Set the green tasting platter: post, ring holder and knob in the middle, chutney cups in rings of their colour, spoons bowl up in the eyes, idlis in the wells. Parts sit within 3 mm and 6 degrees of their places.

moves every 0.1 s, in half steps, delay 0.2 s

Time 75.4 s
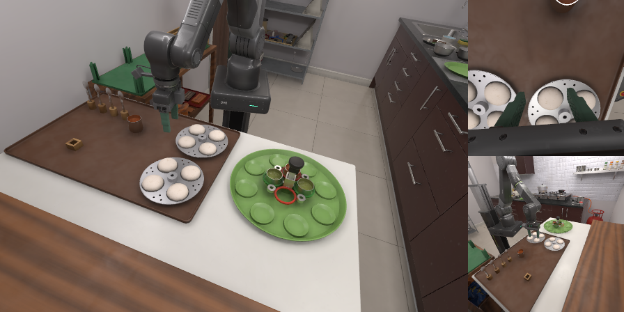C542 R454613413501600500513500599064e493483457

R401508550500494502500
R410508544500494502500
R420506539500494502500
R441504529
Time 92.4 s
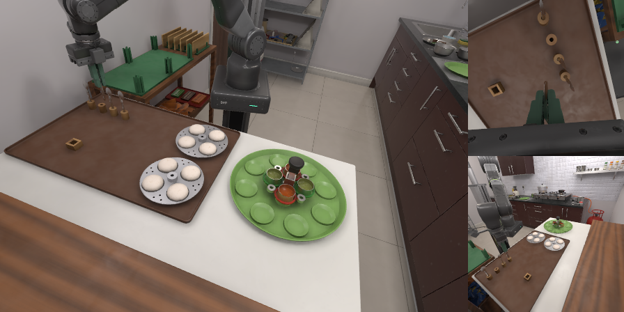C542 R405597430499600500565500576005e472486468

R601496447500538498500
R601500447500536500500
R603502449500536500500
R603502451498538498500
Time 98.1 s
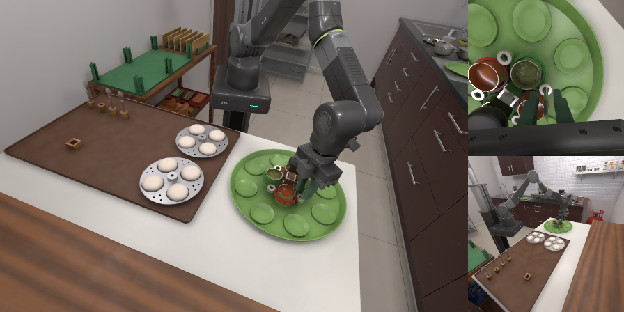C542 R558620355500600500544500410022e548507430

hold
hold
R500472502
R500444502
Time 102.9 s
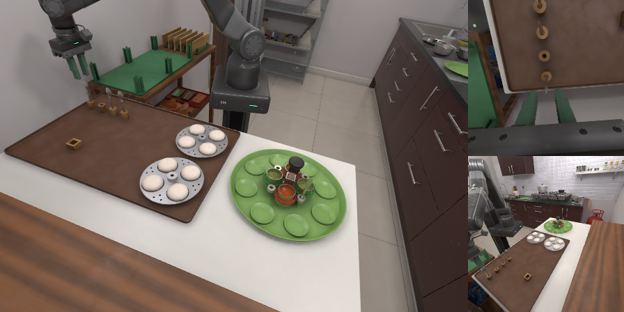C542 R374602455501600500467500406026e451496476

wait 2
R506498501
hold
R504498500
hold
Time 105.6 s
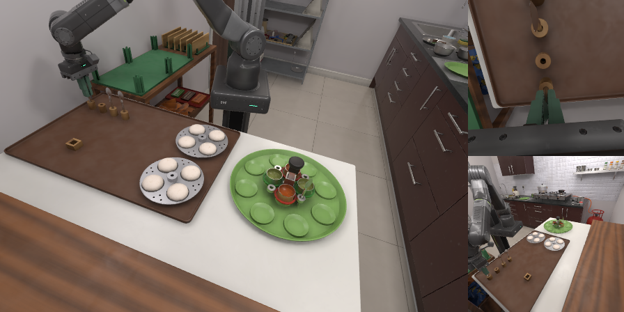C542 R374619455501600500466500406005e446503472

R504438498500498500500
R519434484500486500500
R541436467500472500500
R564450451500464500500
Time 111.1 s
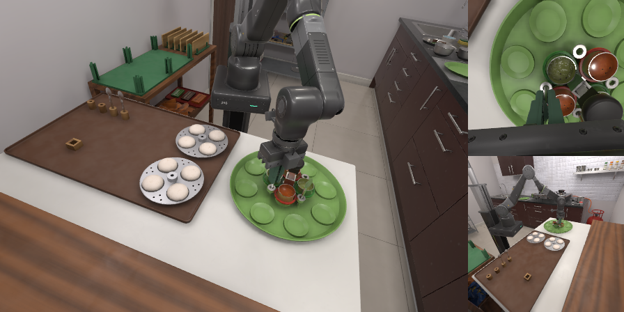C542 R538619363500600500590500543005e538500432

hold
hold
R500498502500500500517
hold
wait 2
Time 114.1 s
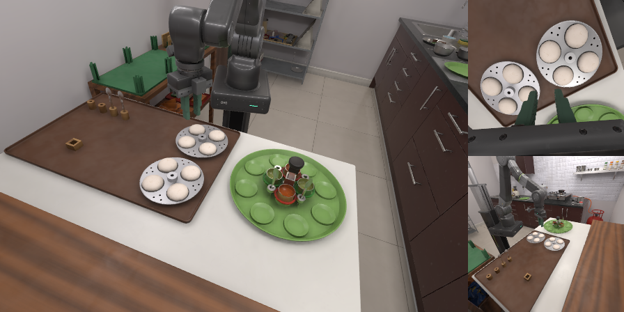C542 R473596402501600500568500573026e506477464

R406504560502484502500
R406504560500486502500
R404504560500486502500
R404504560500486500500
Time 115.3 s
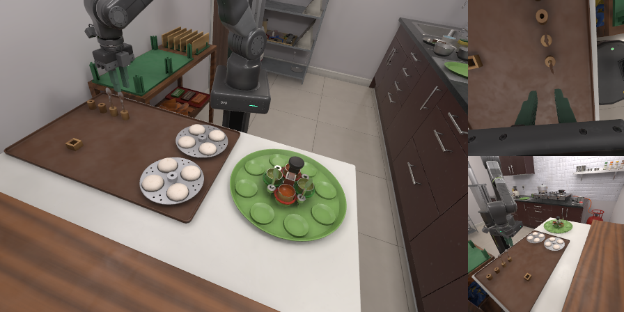C542 R411600439500600500540500592026e475483472

R447506534500492502500
R468502523502494502500
R485500511
hold
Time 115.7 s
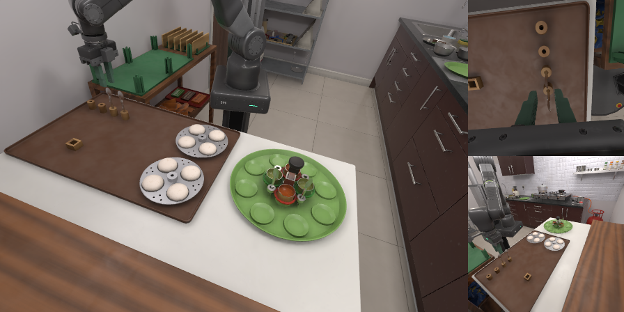C542 R398602447500600500534500594026e467486473

hold
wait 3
R504498500
hold
hold
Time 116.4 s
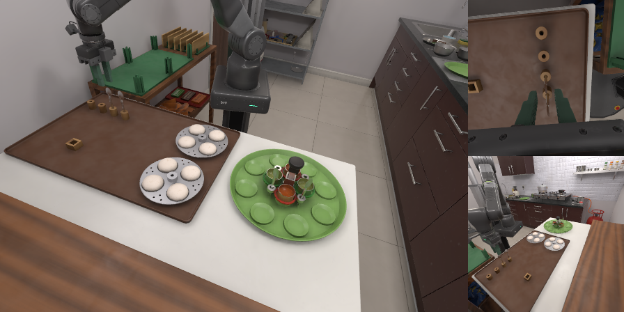C542 R398602447500600500533500594026e466486473

hold
R504524500
R504548500
R502564500
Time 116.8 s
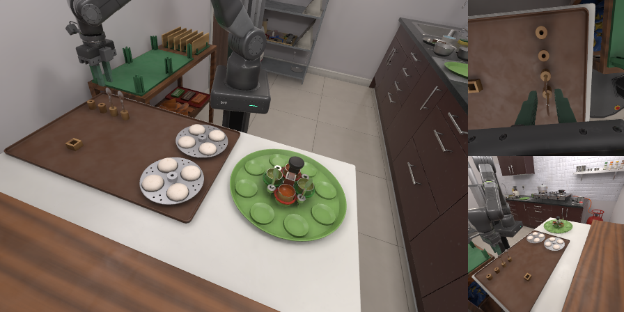C542 R398604447500600500533500594026e466487473

R500566500
R502556502
R502538502
R502520502
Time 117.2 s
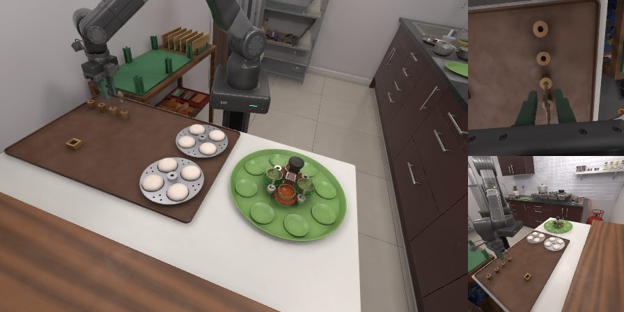C542 R398617447500600500533499594026e460493469

hold
R502498500
R502498500498500500474
R502498500
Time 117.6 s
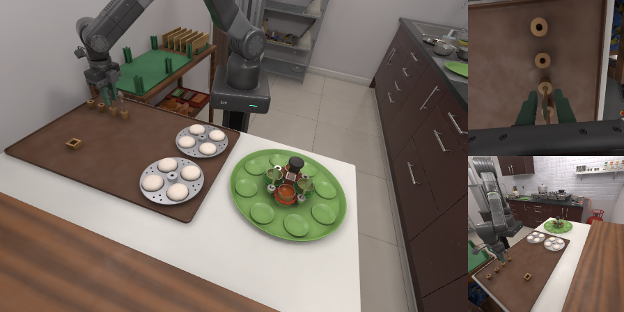C542 R398620447500600500533500594026e459494468

hold
hold
hold
hold
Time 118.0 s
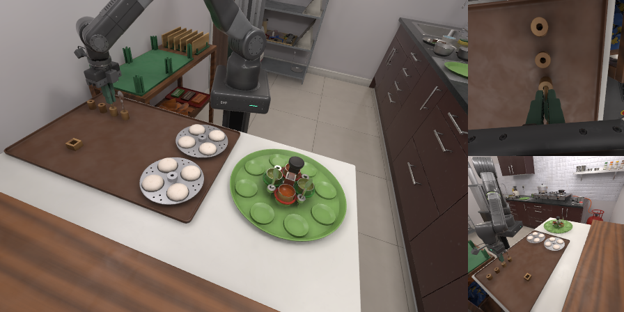C542 R398620447500600499533500594006e459494468

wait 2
R502482500
R502466500
R502448502
R504438498
R512432479502494500500
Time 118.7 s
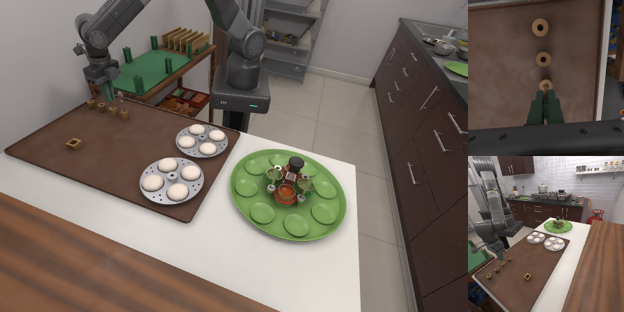C542 R398615447500600499533500594005e461491470

R524434456502490500500
R544448436500486500500
R565466425498486500500
R584482431500486500500
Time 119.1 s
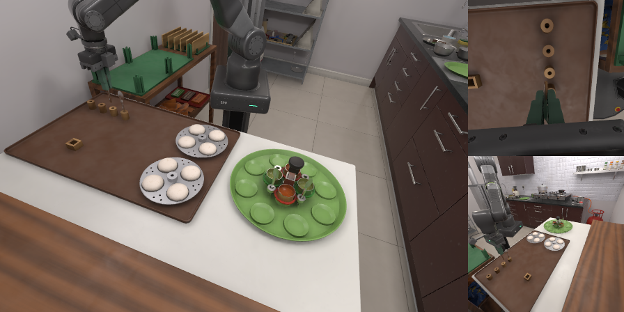C542 R401601440500600500529500596005e470486470

R595492442500484500500
R603500451498484500500
R604504457498486500500
R606506463500486498500
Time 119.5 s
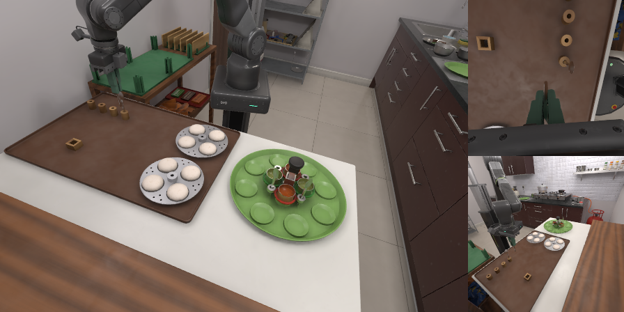C542 R420598426500600500517500598005e482482467

R607508465500484498500
R607508465500484500500
R607506465500486500500
R608504463498486498500
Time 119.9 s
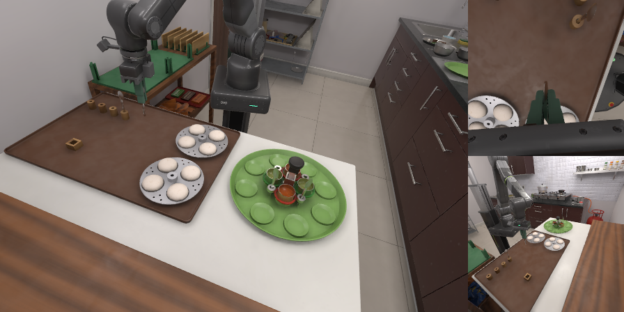C542 R442600418500600500506500600005e493479465

R608504463498484498500
R608504463500484500500
R608504463500486500500
R608504463500486498500
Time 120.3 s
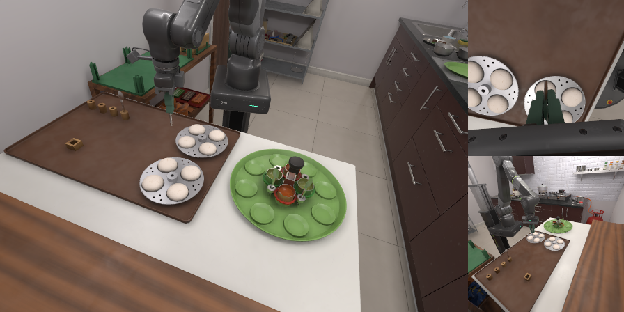C542 R465602410500600500495500600005e504477463

R605504465498484498500
R606506463498484498500
R606506463500486500500
R608506463500486500500
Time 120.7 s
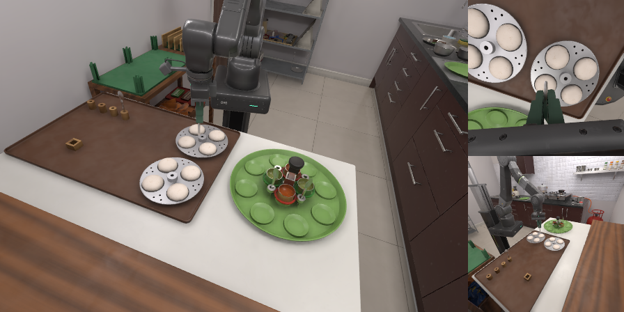C542 R488603402500600500483500599005e514477461

R607506465500484498500
R605506465498484498500
R606506463498486498500
R606506463500486498500
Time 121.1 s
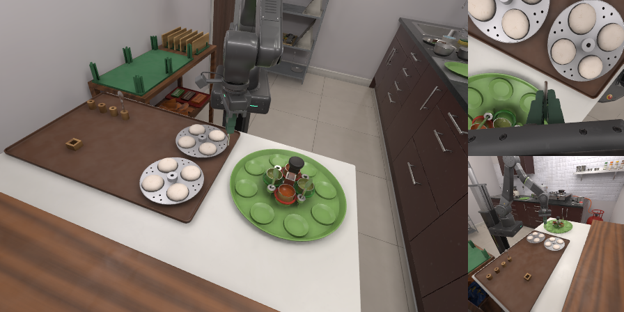C542 R512604394500600500472499596005e524479457

R604506463500484500500
R595506468500486500500
R583506473498488498500
R560504479498492498500
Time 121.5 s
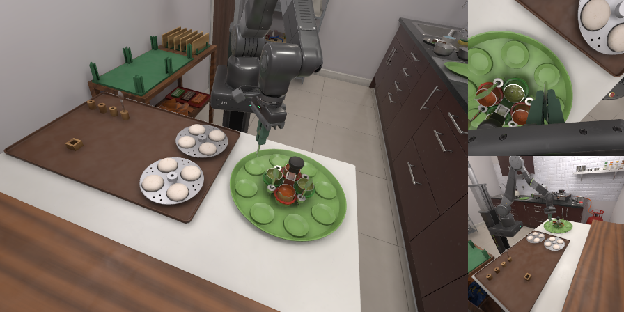C542 R534606386499600500462499592005e535483452

R537502487500494498500
R518498496
hold
hold
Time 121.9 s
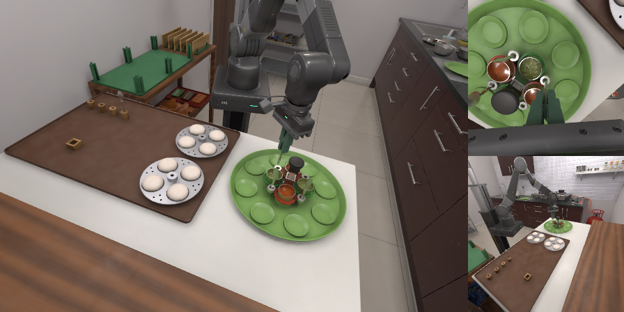C542 R546607382500600500457500590005e540486450

hold
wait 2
R496500502
hold
hold
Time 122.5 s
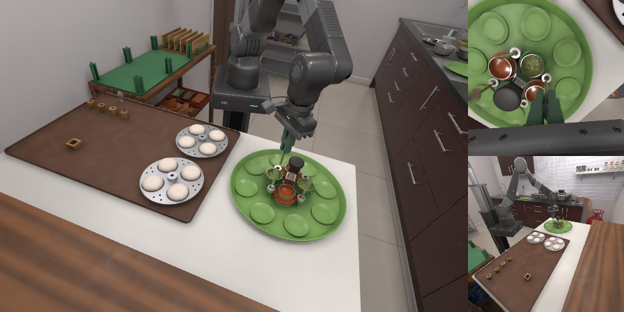C542 R546607382500600500457500590005e540486450

R498498502
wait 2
R498508504
R498520504
R498528504
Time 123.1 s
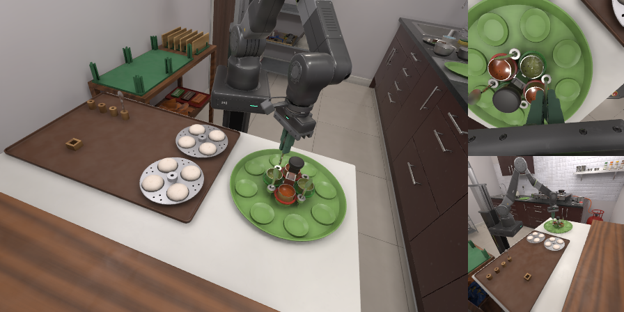C542 R546608383500600500457500590005e539486450

R498530502
R498534502
R498536504
R500532504
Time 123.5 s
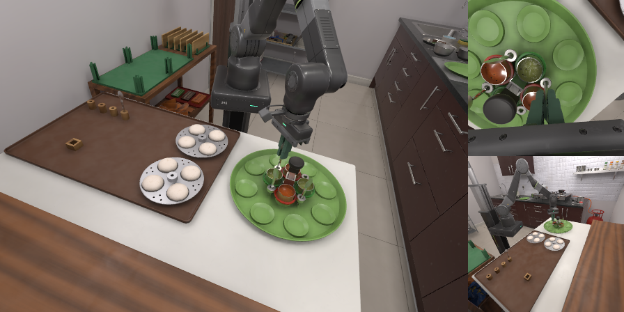C542 R545615383500600500457500590005e541489446

R500522504
R500512502
hold
hold
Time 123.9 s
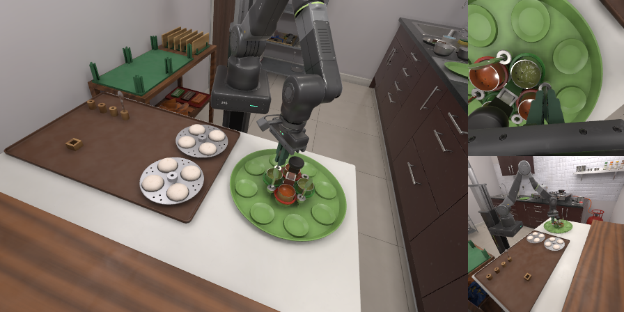C542 R545620383500600500457500590005e542491443

R498498502498500500517
hold
hold
hold
hold
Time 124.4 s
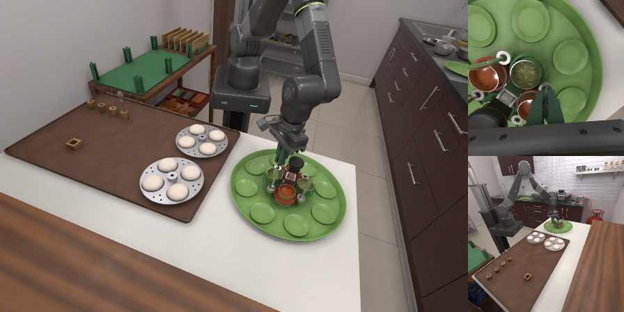C542 R545620383500600500457500590023e542491443

hold
R500500500
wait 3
R500470502
R500440502
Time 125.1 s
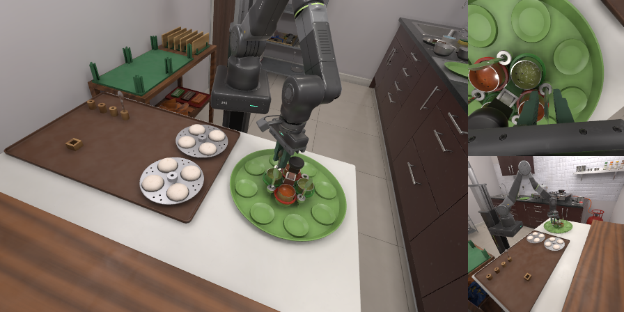C542 R545620383500600500457500590022e542491443

R498416502
R496410504500502500504
R481420510500506500500
R462436519500508500500
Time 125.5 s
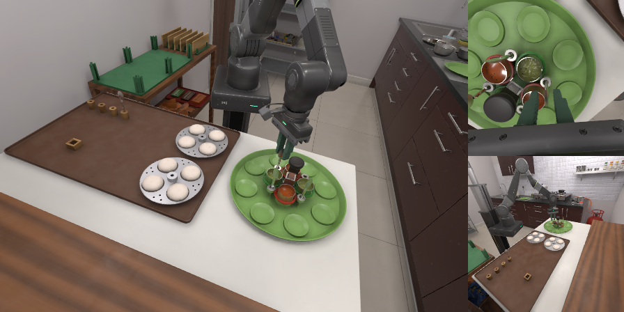C542 R545607383500600499457501590022e539484452

R433456530502512500500
R412470541502516500500
R402482546500518500500
R399490547500516502500
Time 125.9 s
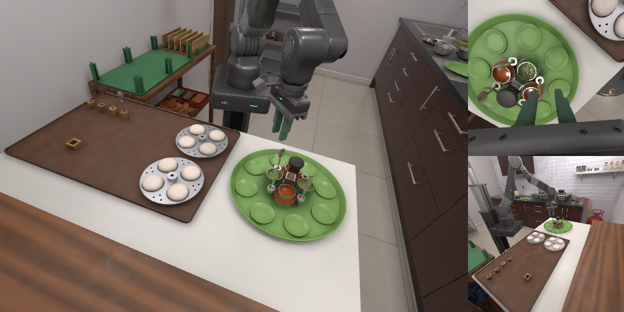C542 R535595388500600500464500593026e531478461

R398496547500516502500
R398500547500516500500
R399504547500516500500
R399506547500516502500
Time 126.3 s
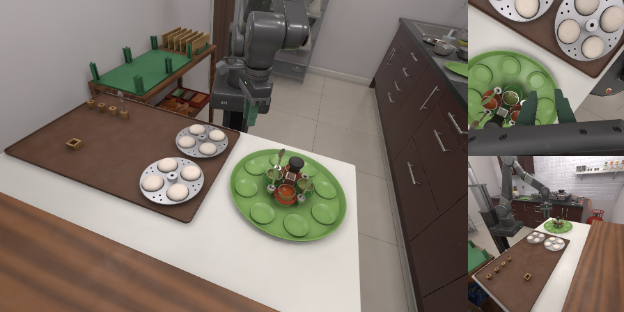C542 R513593397500600500476500597026e522474468

R399506547502516502500
R400508545502516502500
R400510545500516502500
R399508547500516502500
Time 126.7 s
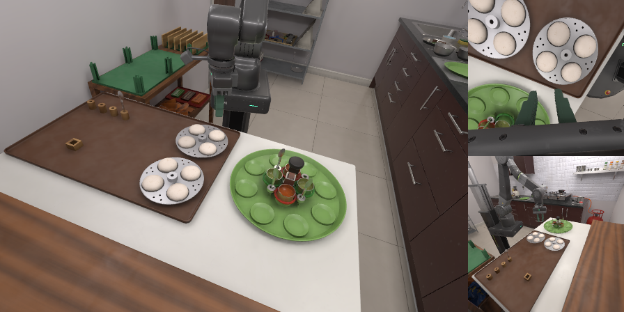C542 R491594407500600500488500599026e514473471

R399508547500518500500
R400510545500518500500
R400510545500516502500
R400508545502516502500
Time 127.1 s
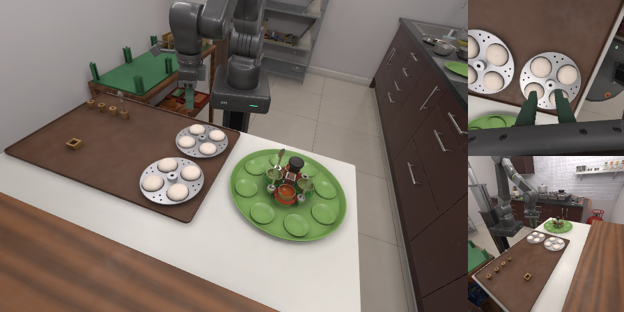C542 R469597416501600499501501600026e505473472

R400506545502516502500
R400508545500516502500
R400508545500516502500
R400508545500516502500
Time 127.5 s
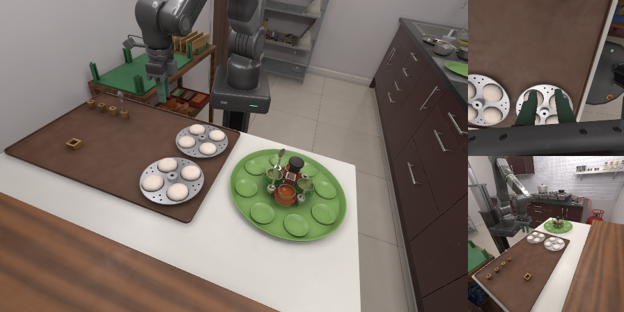C542 R448599426501600500512500599026e494476472

R400508545500516502500
R402508546502516502500
R412506543502514500500
R425504536500512500500
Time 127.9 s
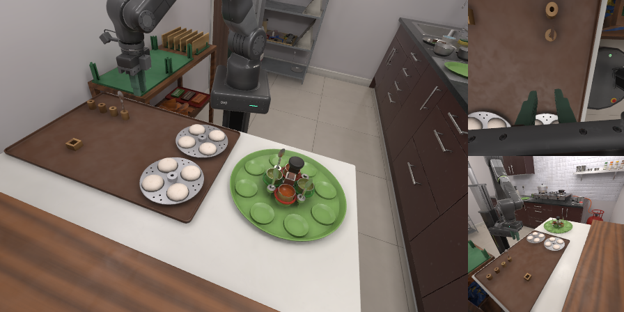C542 R426600436500600499524501597026e482479472

R446504525500510502500
R464502517500506502500
R483500509
hold
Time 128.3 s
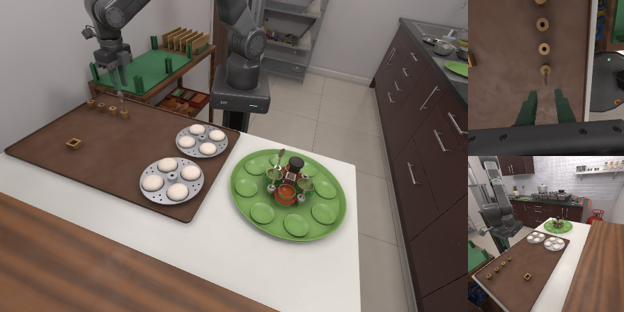C542 R411602442500600500533500595026e474483473

hold
hold
hold
hold
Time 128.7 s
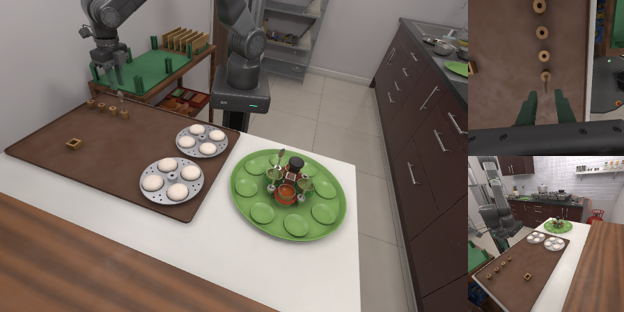C542 R409602443500600500533500594026e473483473

R504498500
hold
R504498500
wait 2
R502524500
R502548500
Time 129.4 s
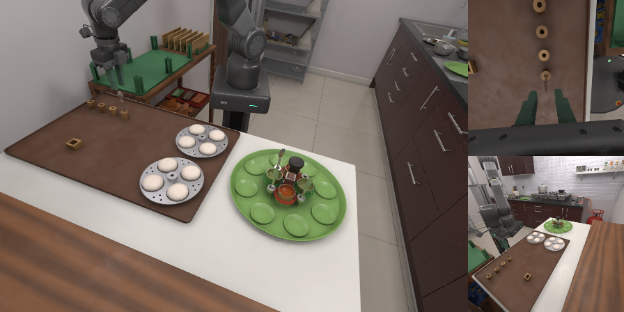C542 R410602443500600500533500594026e474483473

R502564500
R502566502
R502556502
R502538502
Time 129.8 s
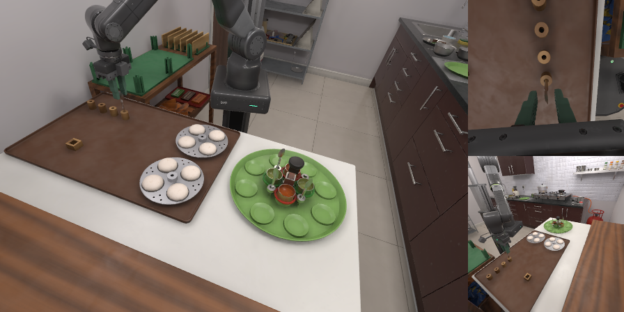C542 R410614442500600500533500594026e468488468

R502520500500502502500
hold
R502498500500500500500
R502498502500500500474
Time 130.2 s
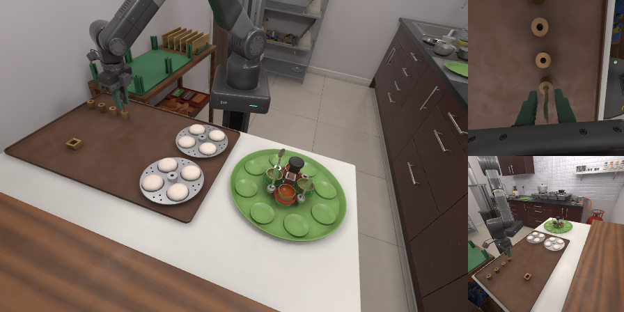C542 R410620442500600500534500594026e465491466

R502498502
hold
hold
hold
hold
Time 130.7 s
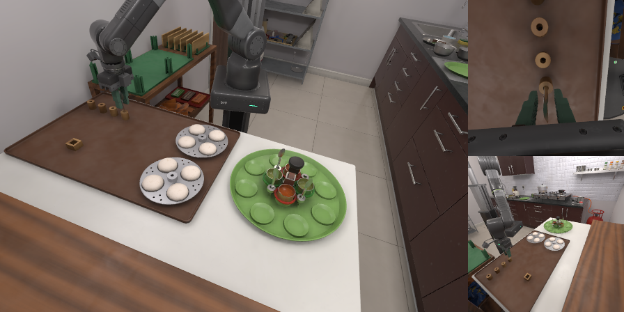C542 R410620442500600500534500594006e465490466

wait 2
R502484500
R502466500
R502448500
R506438501
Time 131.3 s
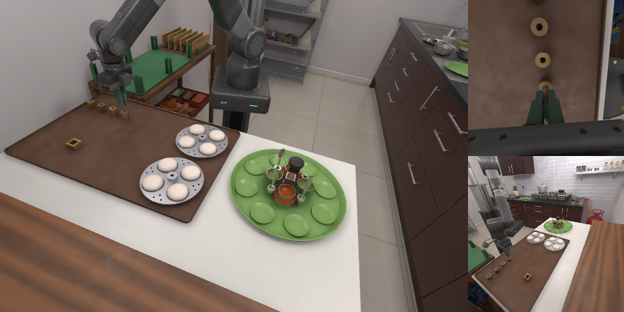C542 R410618442500600500534500594005e467489467

R525434494500504500500
R548436484500510500500
R575450474500512500500
R593466468500514498500
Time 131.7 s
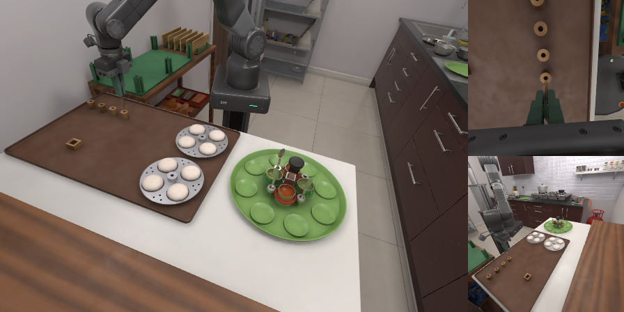C542 R413605441499600500536501593005e476482472

R604480463500514498500
R606488463500514500500
R606492463500514500500
R606494463500514498500
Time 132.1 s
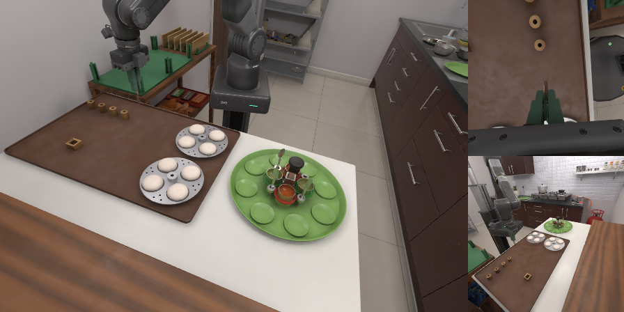C542 R433598434500600500545500589005e490476474

R606498463500514498500
R606500463498514500500
R606498463498514500500
R606498463500514498500
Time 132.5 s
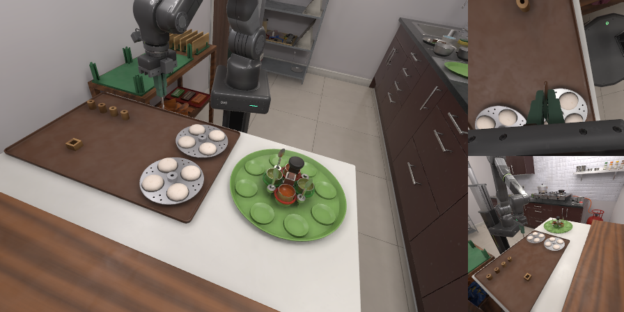C542 R455598426499600500554500584005e502473474

R606500461500514498500
R606502461498514498500
R606504463498512498500
R605504465500514500500
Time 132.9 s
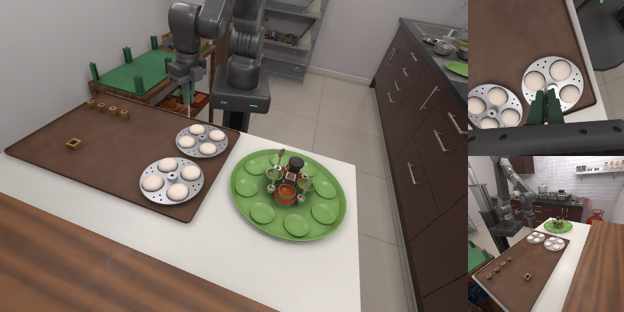C542 R478598418499600500563500578005e511472474

R605504465500514500500
R605502465500514498500
R606502463498514498500
R606502461498514498500
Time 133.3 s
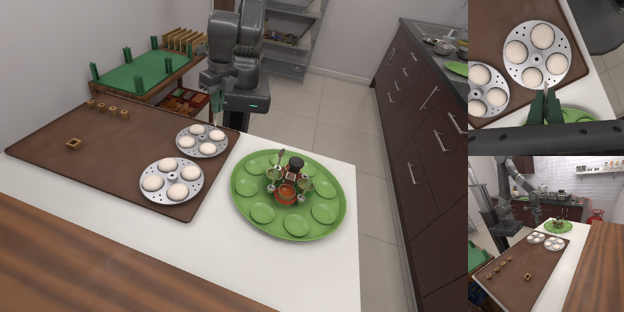C542 R501599411499600500571501571005e520473471

R604500459500514498500
R602498457500514498500
R602496455500514498500
R601496453500514498500
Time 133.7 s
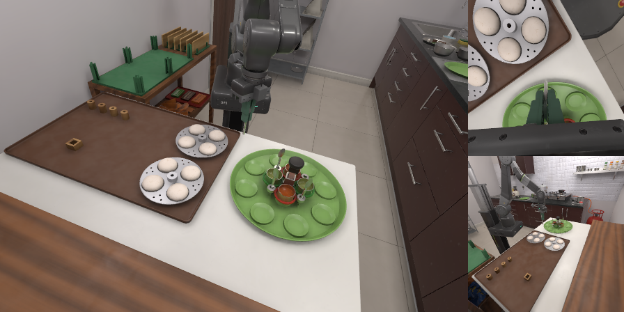C542 R523599403499600500578500563005e528475467

R599496450498514500500
R597500448498514500500
R595506444500514498500
R588514439500512498500
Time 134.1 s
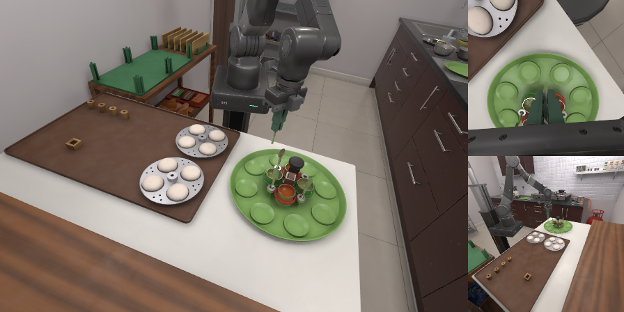C542 R545598393499600500584501554005e538479461

R571526442500512498500
R553532448498510500500
R531530463498508500500
R514524475
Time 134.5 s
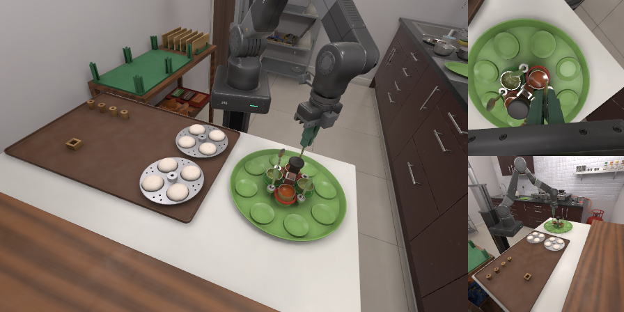C542 R563603380499600501589500546005e548488450

R503512488498502498500
hold
hold
hold
